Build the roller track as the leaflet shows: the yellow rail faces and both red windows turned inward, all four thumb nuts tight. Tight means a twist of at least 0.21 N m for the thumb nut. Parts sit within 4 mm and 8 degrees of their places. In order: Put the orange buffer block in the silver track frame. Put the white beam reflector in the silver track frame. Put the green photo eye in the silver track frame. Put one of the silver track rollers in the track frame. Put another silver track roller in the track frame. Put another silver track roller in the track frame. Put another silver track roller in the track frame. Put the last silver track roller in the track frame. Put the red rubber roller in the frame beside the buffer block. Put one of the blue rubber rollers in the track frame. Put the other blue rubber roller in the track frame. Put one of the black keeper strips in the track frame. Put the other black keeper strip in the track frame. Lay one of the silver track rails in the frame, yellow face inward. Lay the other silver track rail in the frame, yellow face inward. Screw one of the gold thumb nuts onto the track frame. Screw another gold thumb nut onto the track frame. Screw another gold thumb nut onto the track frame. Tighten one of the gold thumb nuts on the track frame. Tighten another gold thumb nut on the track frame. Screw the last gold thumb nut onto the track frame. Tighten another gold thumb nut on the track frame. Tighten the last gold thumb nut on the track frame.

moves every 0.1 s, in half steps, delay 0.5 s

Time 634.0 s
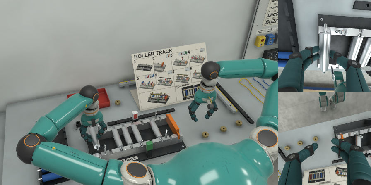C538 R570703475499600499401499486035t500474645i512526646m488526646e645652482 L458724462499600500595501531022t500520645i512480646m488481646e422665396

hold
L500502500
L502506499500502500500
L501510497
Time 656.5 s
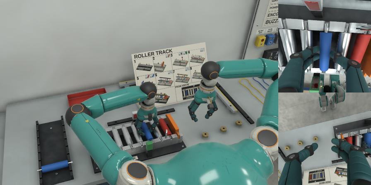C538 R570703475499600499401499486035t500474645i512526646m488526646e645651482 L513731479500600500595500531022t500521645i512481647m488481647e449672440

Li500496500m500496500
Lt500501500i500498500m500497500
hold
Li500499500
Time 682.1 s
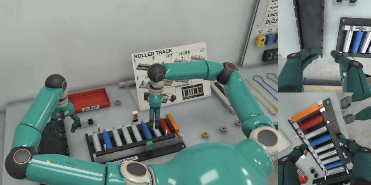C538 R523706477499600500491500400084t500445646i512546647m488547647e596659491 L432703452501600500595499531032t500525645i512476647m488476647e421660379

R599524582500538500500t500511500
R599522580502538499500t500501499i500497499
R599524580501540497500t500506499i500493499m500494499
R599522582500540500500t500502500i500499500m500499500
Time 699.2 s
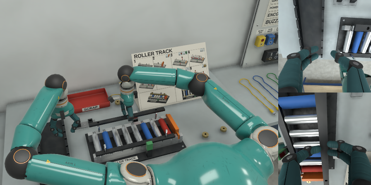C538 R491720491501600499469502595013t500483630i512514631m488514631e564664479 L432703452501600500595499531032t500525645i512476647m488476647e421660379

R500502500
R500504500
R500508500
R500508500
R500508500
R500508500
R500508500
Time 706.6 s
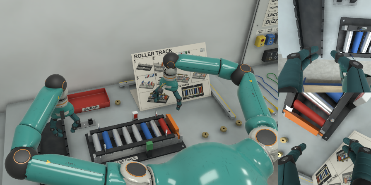C538 R543716513500600500414500551092t500443646i512552647m488552647e616663494 L432703452501600499595499531032t500525645i512476647m488476647e421660380

R613520550502458499500t500509500i500490500m500494500
R613522550502460499500t500509500i500495500m500495500e559504476
R612522548500460500500t500511500i500496500m500496500
R611522546500460500500t500511500i500498500
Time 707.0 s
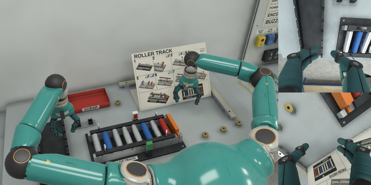C538 R568721524500600500403500523070t500451646i512538647m488538647e635666491 L432703452501600500595499531032t500525645i512476647m488476647e421659379

R607526545502466499500t500503499i500495499m500495499
R597532543502474499500t500503500i500499500m500499500
R571532531499484498500t500503500
R541528519
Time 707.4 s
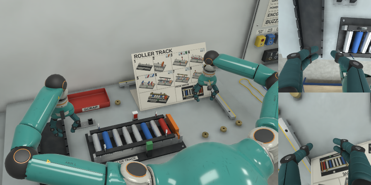C538 R593726534500600500400500492050t500463646i512529647m488530647e649668485 L432703452501600500595499531032t500525645i512476647m488476647e421660379

R515518507i500501500
R503506501502500499500
R500502500
hold
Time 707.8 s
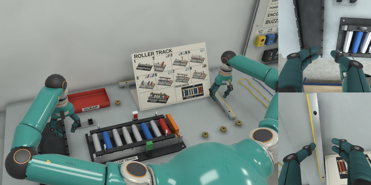C538 R613732543500600500404500473041t500469646i512527647m488528647e656671482 L432703452501600500595499531032t500525645i512476647m488476647e421660379

R500500500
hold
hold
R494504517
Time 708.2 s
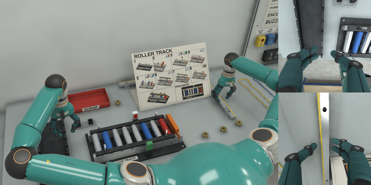C538 R615734544500600500404500472040t500471646i512528647m488528647e656672481 L432703452501600500595499531032t500525645i512476647m488476647e421660379

R488508537e464506524
R484510549e453508528
R485510551501502502500e448512532
R489518538
R493522522t500505500i500496500m500495500
R497518510t500513500i500488500m500488500
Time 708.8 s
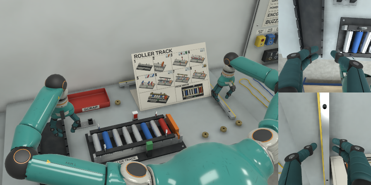C538 R614735548500600500404500472040t500471646i512528647m488528647e652673484 L432703452501600500595499531032t500525645i512476647m488476647e421660379

R499510503t500508498i500494499m500494499
R500504500t500503500i500498500m500497500
Rt500503499i500498499m500498499
Rt500514495i500490497m500489497
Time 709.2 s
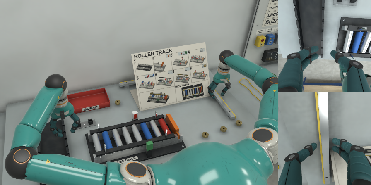C538 R612738556499600500404499473039t500471646i512528647m488528647e645675488 L431703452501600500595499531032t500525645i512476647m488476647e421660379

Rt500525489i500481493m500481493
R500494500t500529485i500478491m500477491
R499474498t500527486i500480492m500479491
R497446499500504500500t500525488m500480492
R492416495500522500500t500524489i500481493
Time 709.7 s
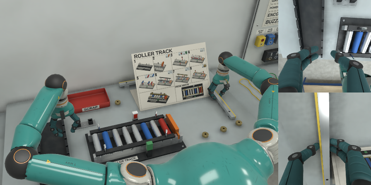C538 R611740556500600500404500473022t500480645i512520646m488519646e644676489 L432703452501600500595499531032t500525645i512476647m488476647e421660379

R484396491500540500500t500523489m500481492
R474400486498554501500i500482493
R467418480497560499500t500522490m500482493e485462499
R457436476497564499500e486462497
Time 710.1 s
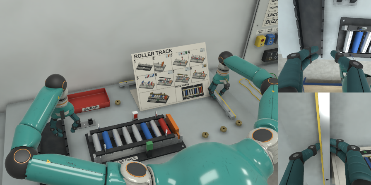C538 R611737556500600500404500473019t500482645i512518646m488518646e644674488 L432703452501600500595499531032t500525645i512476647m488476647e421660379

R448446470500564500500
R437458464500564500500i500483494
R429470458497566499500
R417480454498566501500
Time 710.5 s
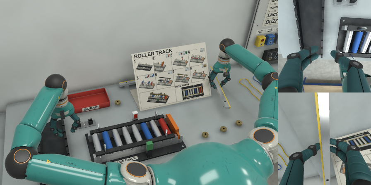C538 R607717554499600500400499505019t500482645i512518646m488518646e642666488 L432703452501600500595499531032t500525645i512476647m488476647e421660379

R406490450500564500500
R403496447500564500500e466488511
R400500444498564501500e459488509
R395500441498554501500t500521491e449490511
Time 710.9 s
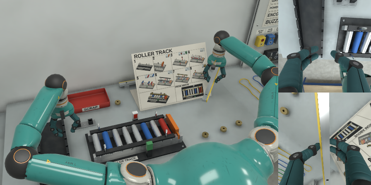C538 R595706547500600500414500551019t500482645i512518646m488518646e639661488 L432703452501600500595499531032t500525645i512476647m488476647e421660379

R387500438500538500500e440490510
R384500437500522500500
R384500435
R384500437t500521491i500484494m500483494
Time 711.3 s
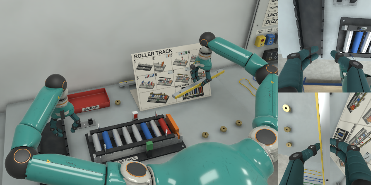C538 R575705536500600500447500585019t500482645i512518646m488518646e631659490 L432703452501600500595499531032t500525645i512476647m488476647e421660379

R384498437t500520491m500484494e409494498
R384500437e407492490
R384500435e399490482
R384498435
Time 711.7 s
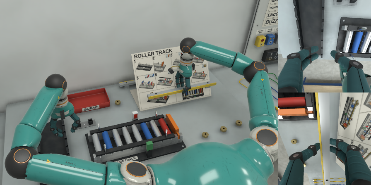C538 R551705522500600500469500595019t500482645i512518646m488518646e616658492 L432703452501600500595499531032t500525645i512476647m488476647e421659379

R386500436
R387508438
R395510443
R422516457
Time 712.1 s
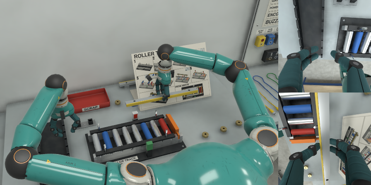C538 R525706509500600500469500595019t500482645i512518646m488518646e594656490 L432703452501600500595499531032t500525645i512476647m488476647e421660379

R452520473
R479514489
hold
hold
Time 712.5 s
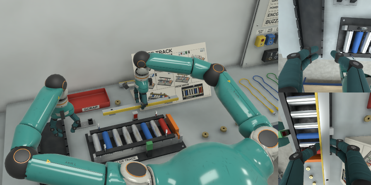C538 R500707495500600500469501595019t500482645i512518646m488518646e571658482 L432703452501600500595499531032t500525645i512476647m488476647e421659379

hold
hold
R500500500
R500504500
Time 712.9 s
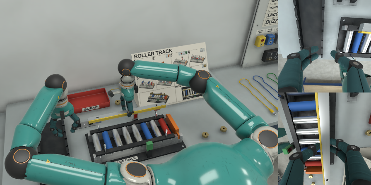C538 R491711490500600500469500595019t500482645i512518646m488518646e565660478 L432703452501600500595499531032t500525645i512476647m488476647e421659379

R502508499e503496501
R502510499503498501500
R501508502
R500508500500500500500
R500508500
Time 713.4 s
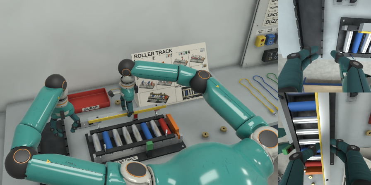C538 R491711490500600500469500595019t500482645i512518646m488518646e565660478 L432703452501600500595499531032t500525645i512476647m488476647e421659379

R500508500
R500508500
R500508500
R500508500
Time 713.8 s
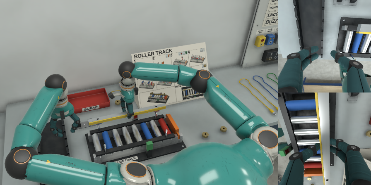C538 R491713490499600501468499595019t500482645i512518646m488518646e566660479 L432703452501600500595499531032t500525645i512476647m488476647e421660379

R500510500
R500510500
R500510500
R502506499
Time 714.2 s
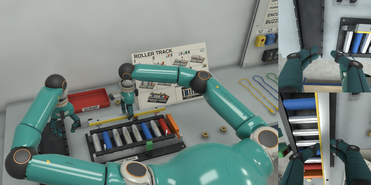C538 R491715490499600501468499595019t500482645i512518646m488518646e566661479 L431703452501600500595499531032t500525645i512476647m488476647e421660379

hold
hold
hold
R500504500
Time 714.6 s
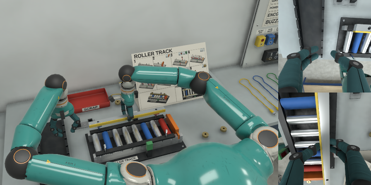C538 R491718490499600501468499595019t500482645i512518646m488518646e566663480 L432703452501600500595499531032t500525645i512476647m488476647e421660379

R500512500
R500516500
R500516500
R500514500
R500512500
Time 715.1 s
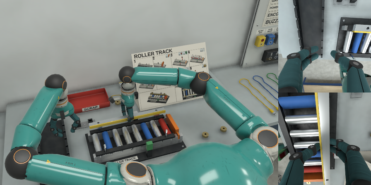C538 R492719490499600501468499595019t500482645i512518646m488518646e566663480 L432703452501600500595499531032t500525645i512476647m488476647e421660379

R500506500
R500502500
hold
hold
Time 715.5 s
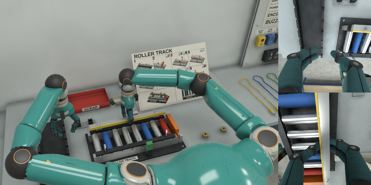C538 R491723490499600501468499595019t500482645i512518646m488518646e566665481 L432703452501600500595499531032t500525645i512476647m488476647e421660379

R500502500t500510496i500492497m500492497
R500504500t500499500i500499500m500499500
Rt500499500i500502500m500502500
Rt500498500i500503500m500503500
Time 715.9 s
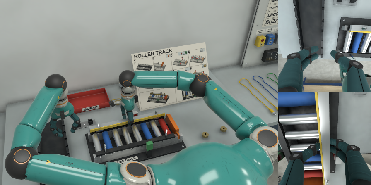C538 R491724490499600501468499595019t500482645i512518646m488518646e566666481 L432703452501600500595499531032t500525645i512476647m488476647e421660379

Rt500497500i500504500m500504500
Rt500492500i500507500m500507500
hold
hold
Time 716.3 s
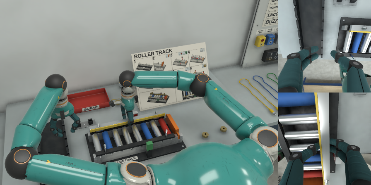C538 R491724490499600501468499595022t500480645i512519646m488519646e566666481 L432703452501600500595499531032t500525645i512476647m488476647e421660379

Rt500498500i500502500m500502500
R500492500
R500476500
R509456501
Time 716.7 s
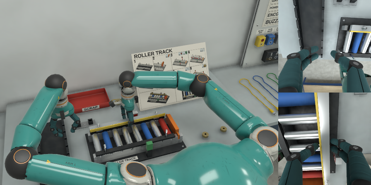C538 R491724490499600501468499595035t500473645i512526646m488526646e566666481 L432703452501600500595499531032t500525645i512476647m488476647e421660379

R528442500
R555438503e553458521
R585448504e583460533
R607464507e608470538
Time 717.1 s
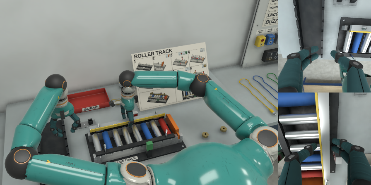C538 R491722490499600501468499595039t500471645i512527646m488527646e566665480 L432703452501600500595499531032t500525645i512476647m488476647e421660379

R616478508
R618484507
R619488504
R620492506499500498500
